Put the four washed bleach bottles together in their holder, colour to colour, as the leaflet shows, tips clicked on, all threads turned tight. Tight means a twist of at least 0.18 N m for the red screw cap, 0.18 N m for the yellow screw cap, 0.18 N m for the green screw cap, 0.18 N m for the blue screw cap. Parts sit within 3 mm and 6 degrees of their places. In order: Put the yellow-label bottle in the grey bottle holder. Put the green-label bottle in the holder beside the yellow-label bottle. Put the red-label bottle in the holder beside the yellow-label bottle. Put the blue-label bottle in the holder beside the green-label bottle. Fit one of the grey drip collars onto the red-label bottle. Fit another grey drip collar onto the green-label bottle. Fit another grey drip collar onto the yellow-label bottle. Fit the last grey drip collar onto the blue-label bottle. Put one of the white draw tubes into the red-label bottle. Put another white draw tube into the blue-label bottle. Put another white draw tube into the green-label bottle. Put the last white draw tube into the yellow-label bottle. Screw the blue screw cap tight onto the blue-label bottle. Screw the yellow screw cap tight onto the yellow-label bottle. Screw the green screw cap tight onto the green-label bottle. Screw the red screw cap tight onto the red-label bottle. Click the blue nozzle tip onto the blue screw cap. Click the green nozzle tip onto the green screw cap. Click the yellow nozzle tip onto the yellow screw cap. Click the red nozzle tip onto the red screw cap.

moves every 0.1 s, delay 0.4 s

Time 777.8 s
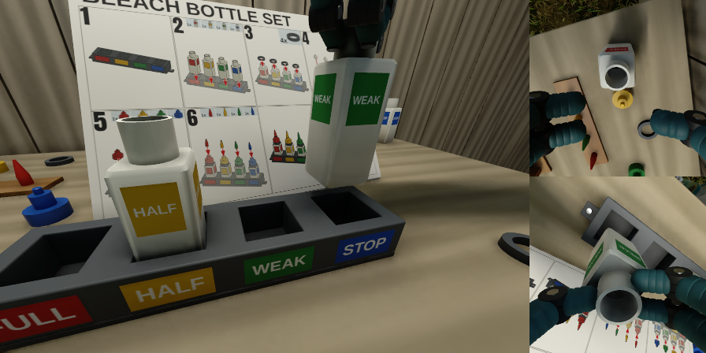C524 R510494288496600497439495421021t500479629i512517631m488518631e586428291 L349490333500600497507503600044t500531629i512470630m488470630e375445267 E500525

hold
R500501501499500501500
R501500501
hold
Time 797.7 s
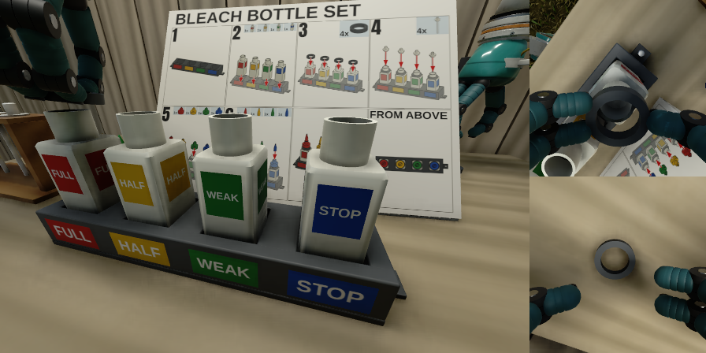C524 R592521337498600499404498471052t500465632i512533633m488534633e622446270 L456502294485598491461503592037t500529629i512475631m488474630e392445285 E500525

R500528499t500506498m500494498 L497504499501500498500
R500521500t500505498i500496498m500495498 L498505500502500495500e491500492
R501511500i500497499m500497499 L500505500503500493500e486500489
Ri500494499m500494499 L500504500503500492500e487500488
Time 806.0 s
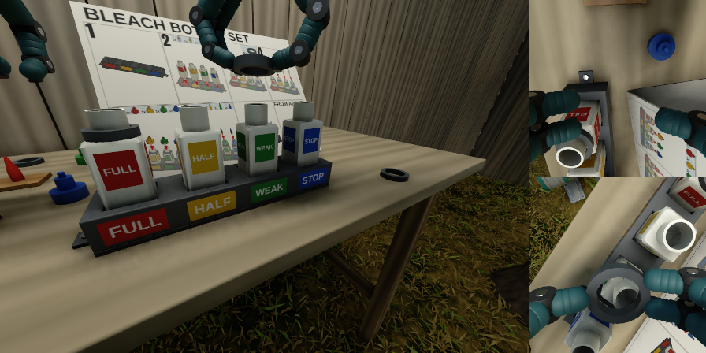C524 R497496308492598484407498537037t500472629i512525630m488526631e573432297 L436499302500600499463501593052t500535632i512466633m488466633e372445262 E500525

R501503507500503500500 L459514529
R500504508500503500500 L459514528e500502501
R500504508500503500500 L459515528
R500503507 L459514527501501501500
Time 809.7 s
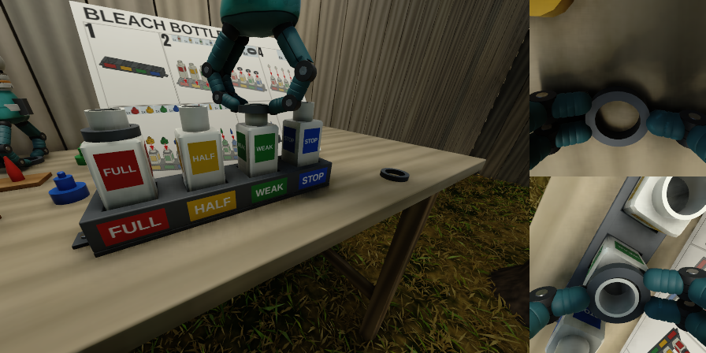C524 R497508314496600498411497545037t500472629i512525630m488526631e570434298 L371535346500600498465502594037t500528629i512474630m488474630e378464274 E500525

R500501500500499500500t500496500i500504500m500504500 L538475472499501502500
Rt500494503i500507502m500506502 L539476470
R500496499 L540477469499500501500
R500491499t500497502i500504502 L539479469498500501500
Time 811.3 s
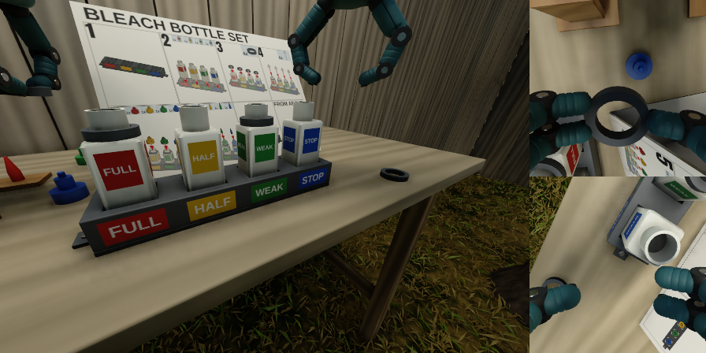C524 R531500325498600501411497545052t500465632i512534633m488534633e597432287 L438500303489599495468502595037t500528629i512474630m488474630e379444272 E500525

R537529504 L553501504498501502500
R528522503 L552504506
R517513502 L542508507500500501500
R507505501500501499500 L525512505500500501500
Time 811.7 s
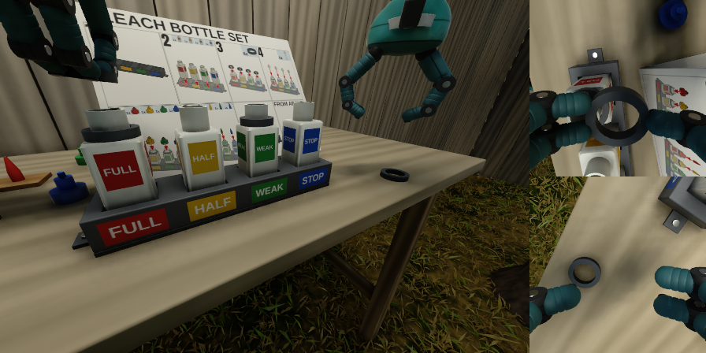C524 R551514328498600501411498546052t500465632i512534633m488534633e609439281 L461498301487599494468502595037t500528629i512474630m488474630e397443288 E500525

L511511502
L503506501
hold
L500500500
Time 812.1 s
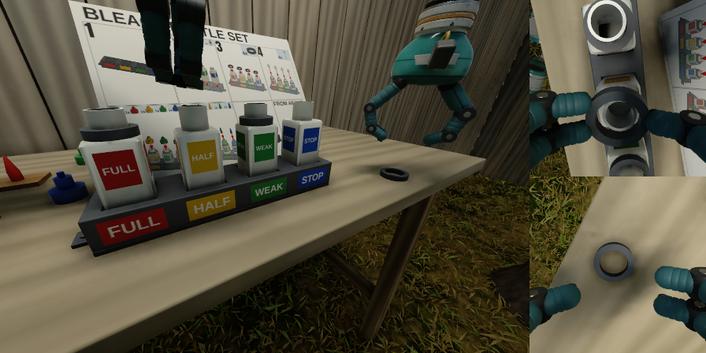C524 R560521329498600501411498546052t500465632i512534633m488534633e613442279 L479500304484598493469502595037t500528629i512474630m488474630e415445298 E500525

hold
R500505500 L499501500
R500514500 L498504501501500499500
R501525500 L497505502
R501532501500499500500 L496504500
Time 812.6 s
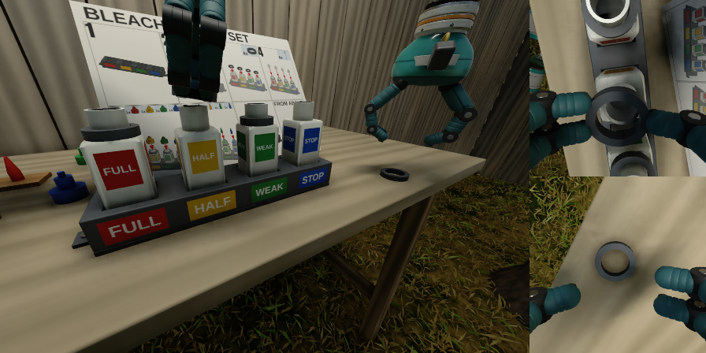C524 R559521329498600501411498547052t500465632i512534633m488534633e613442279 L480502304484598493469502595037t500528629i512474630m488474630e416446298 E500525

R501531501t500506497i500495497m500495498 L497504499500500498500
R501525500e497508505 L498504500501500496500
R500516500 L499504500502500493500
R500506500i500495499m500496499 L500505500503500492500
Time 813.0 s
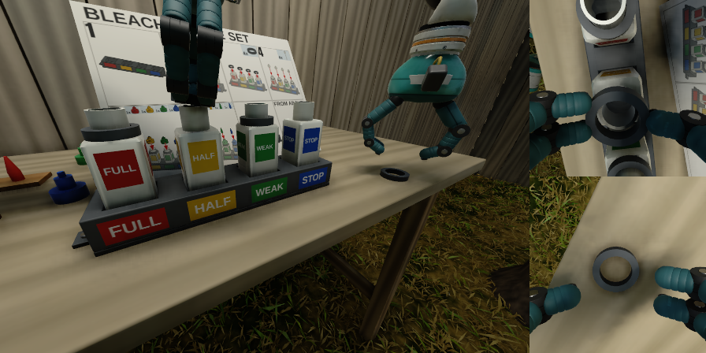C524 R560532329498600501411498546052t500465632i512534633m488534633e612446281 L478504304485599493469502595037t500528629i512474630m488474630e414447298 E500525

Ri500495500m500495500 L500505500502500493500
Rt500507500i500495500m500495500
Rt500501500i500501500m500495500
Rt500502499i500499499m500499499
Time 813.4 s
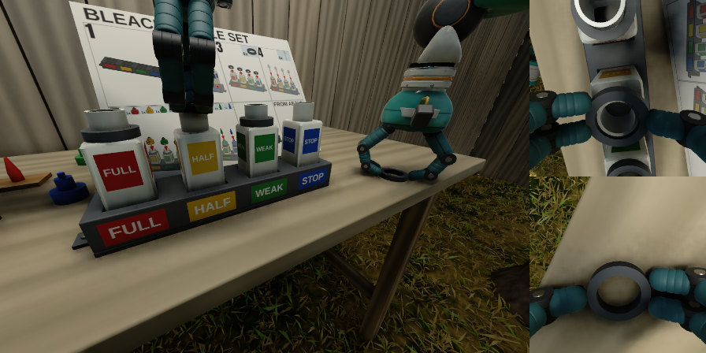C524 R560538329498600501411498546041t500470629i512529630m488529631e611449282 L478506304494600496469502595037t500528629i512474630m488474630e409449296 E500525

R500501500t500503498i500496498m500497498
Rt500505498i500495498m500496498
Rt500504499i500496499m500497499
R500499500t500504499m500496499 L500502500501500499500
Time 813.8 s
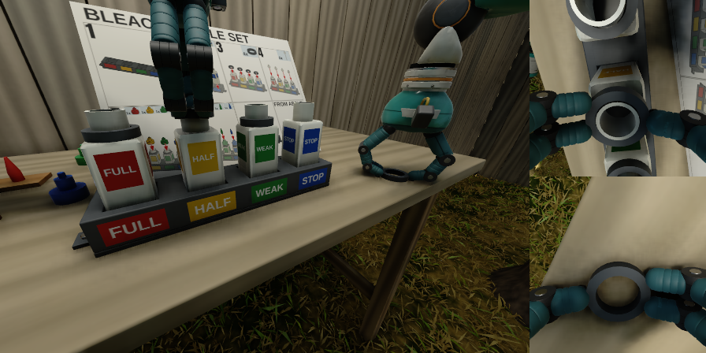C524 R560538329498600501411498546039t500471629i512527631m488526631e611449282 L478507304497600497469502595037t500528629i512474630m488474630e407450296 E500525

R500497500 L500506500502500496500
R500495500t500505499 L500508500502500495500t500497499i500503499m500503499
R499493500 L499508500501500496500t500501500i500501500m500501500
R497491501 L500506500t500502500i500498500m500498500
R495489501499500501500i500496499 L500502500500500499500t500503500i500497500m500497500
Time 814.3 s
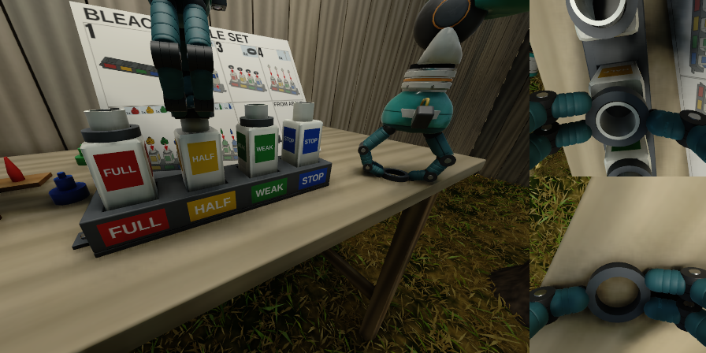C524 R560537329498600501411498546038t500471629i512526630m488526630e612449282 L479508304499600498469502595037t500528629i512474630m488474630e406450295 E500525

R492487501 Lt500503500i500495500m500496500
R488485501498499501500 L500500500500499500500t500505504i500493503m500493503
R485484501t500505498 L500498500t500504503
R484484501 L500492500t500502502m500496502
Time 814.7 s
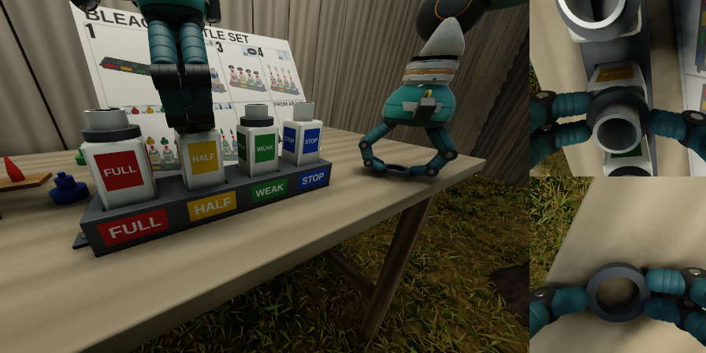C524 R559534329498600501411498546037t500472629i512526630m488526631e611448282 L479510304503600499469502595040t500530629i512474631m488473631e404452294 E500525

R483483501499499500500i500495499 L496485498
R482483500498499501500 L489478495500501500500
R482484500498499501500t500506498m500495498e487491507 L477477490t500490497i500508497m500508497
R482483500498499501500 L464482484500501500500t500487497i500512497m500512497
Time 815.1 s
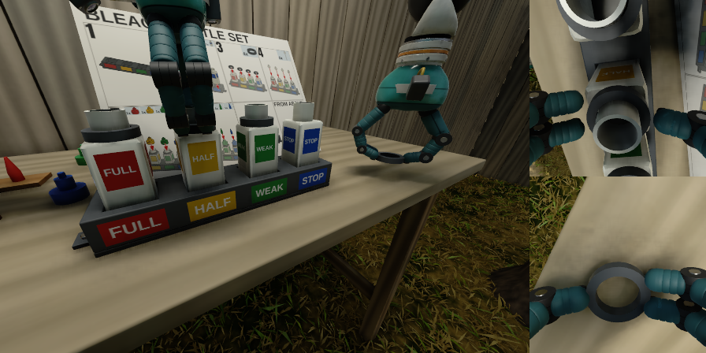C524 R554528329497600499411498545037t500472629i512526630m488526631e609445284 L479509304503600499468502595051t500535632i512467633m488467633e404451294 E500525

R483482501498499501500 L455488481
R484483501498499501500 L452492481499501501500t500492499
R484482501498499501500 L452494482499502501500t500496500i500505500m500505500e460491456
R485482501497499501500 L451495482t500500499i500501500m500501500
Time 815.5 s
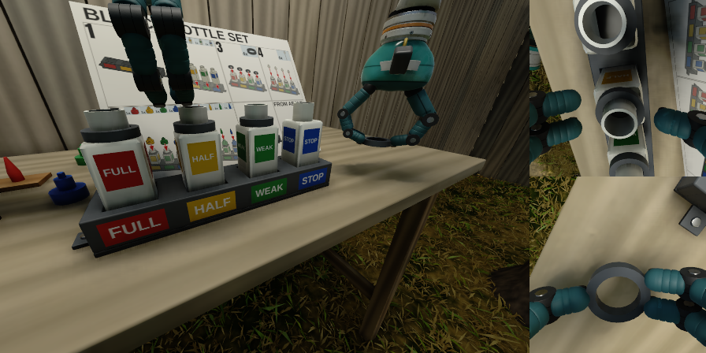C524 R546521330496600496410498544037t500472629i512526630m488526631e604442286 L471501301503600499469502595043t500530631i512470632m488470632e394447287 E500525

R485481501 L450496482500501500500t500501500i500503500m500503500
R484482501498499501500 L451498483500501500500t500502500i500501500m500501500
R484483501498499501500 L450499483499502501500t500499500i500503499m500503499
R482484500498499501500 L450498484t500499500i500501500m500501500
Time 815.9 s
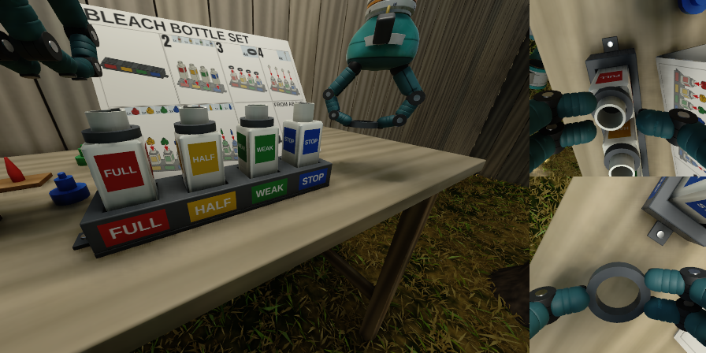C524 R539513330495600493410498543037t500472629i512526630m488526630e599440289 L451497293503600499471502596025t500521629i512479631m488479631e376443268 E500525

R481486498498499501500e485492505 L450498484500501501500t500497499i500503499m500502499
R480489495498499501500 L450499483t500499500i500501500m500501500
R479492494 L450499482500501501500t500499501i500499501m500500501e499495440
R479496493499499500500 L450498482500502501500t500500501i500499501m500499501
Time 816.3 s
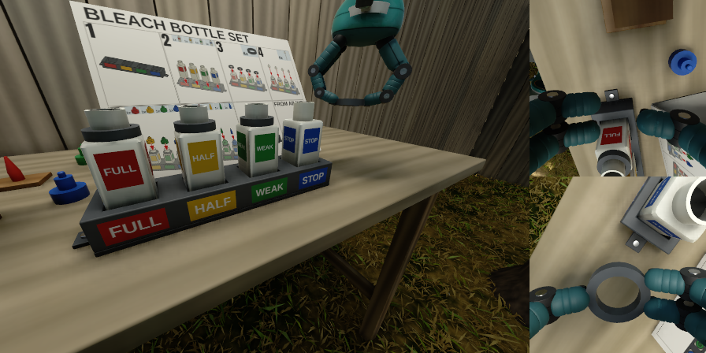C524 R532505330493599490409498541037t500472629i512526630m488526630e594438291 L429496285502600498473503596024t500522629i512481630m488481630e365441241 E500525

R479497492498499501500 L450497483500502501500i500499500
R481498491 L450497483
R485501493499499501500 L451497483500502501500e510500463
R489503495499499501500 L452497483e509502469
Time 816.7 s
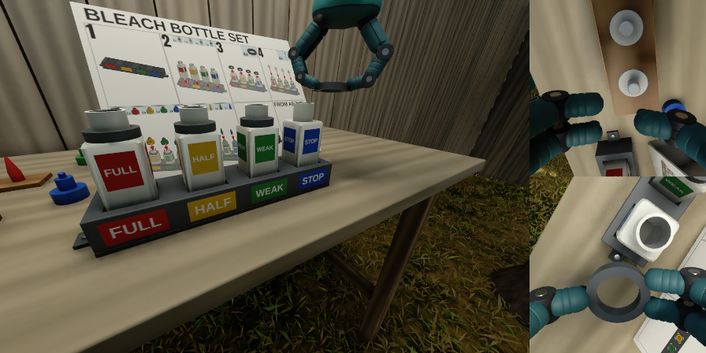C524 R522500328493599487408498540037t500472629i512526630m488526630e588436293 L405496276502600498475502597022t500520629i512481631m488481631e365438215 E500525

R493505497 L460499485500501501500e508501478
R497506499 L471500489e505501486
R500506500 L483501494499501501500
L493500498
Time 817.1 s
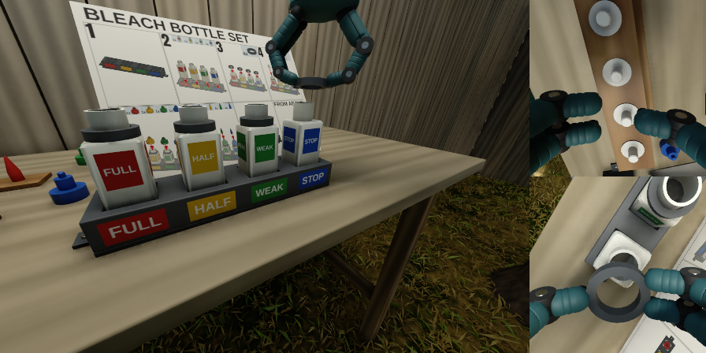C524 R516500325492599485408498539037t500472629i512526630m488526630e584436295 L386494270502600498477503597022t500520630i512481630m488481631e369438198 E500525

L498500500500500501500
L500500500
hold
R500502499499500500500 L502505499t500499500m500501500
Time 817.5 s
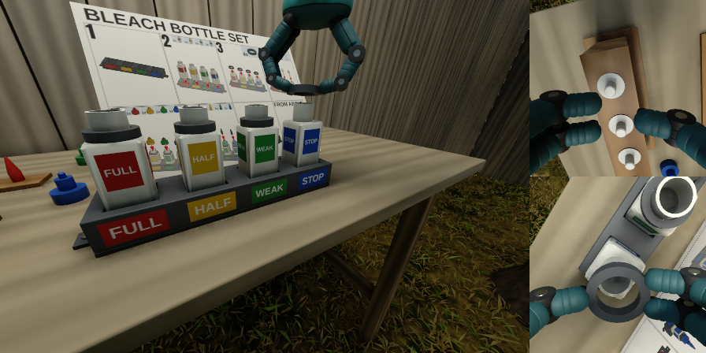C524 R514502324491598485408498539037t500472629i512526630m488526630e583437295 L376495265501600497478503597022t500520630i512481630m488481631e370438194 E500525

R501506498497500500500 L503512499t500497499i500502499m500502499
R500507497497500500500 L504519498t500499500i500501500m500501500
R499505496 L504525497t500498499i500502500m500502499
R498504496501500499500 L502525497t500498500i500502500m500503500
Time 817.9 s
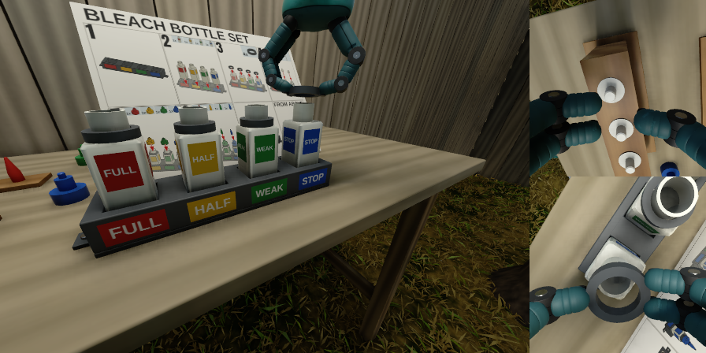C524 R514503324491598485408498539037t500472629i512526630m488526630e583437295 L375495265500600497478503597022t500520630i512481630m488481631e370438193 E500525

R499504498504500498500 L501521499t500496500i500504500m500505500e499503501
R500505500506500497500 L500514500i500504501
R501505501507500497500e498492498 Lt500497500i500504500m500505500
R500503501506500497500 Lt500497500i500505500m500504500
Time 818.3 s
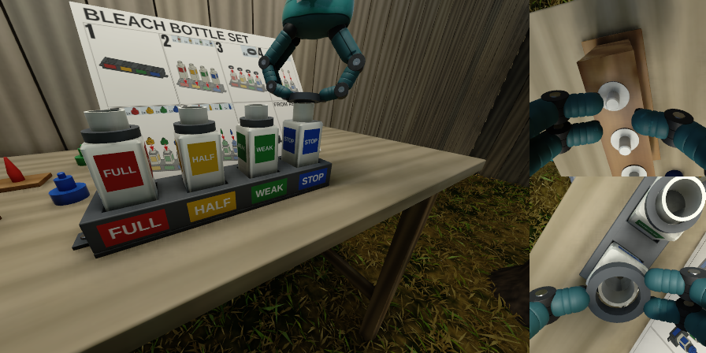C524 R514505323491598482408499539037t500472629i512526630m488526630e583438296 L377504264501600497478503597018t500518629i512483630m488483630e371438193 E500525

R500502500504500498500 Lt500497500
Lt500501500i500500501m500500501
Lt500500499i500501499m500502499
Lt500498498i500502498m500503498
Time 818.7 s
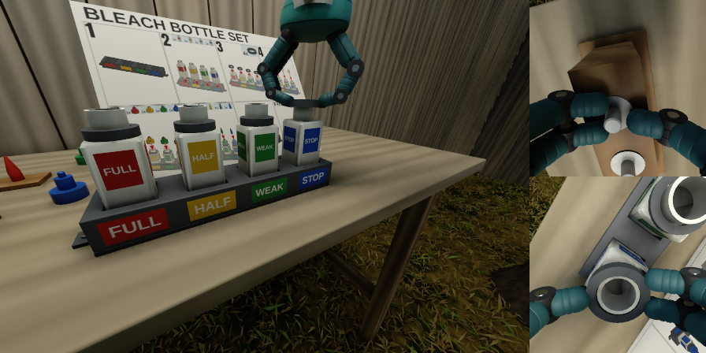C524 R514507323495599491408500539037t500472629i512526630m488526630e582436295 L377508264501600497478503597010t500514629i512487630m488488630e370438193 E500525

R500502500501500500500 Lt500495498i500504498m500505498
R500506500504500499500 L500499500
R500508500505500498500t500503499i500498499m500498499 L500496500
R500507500t500500499i500499500m500499500 L500490500t500497499i500503499m500503499
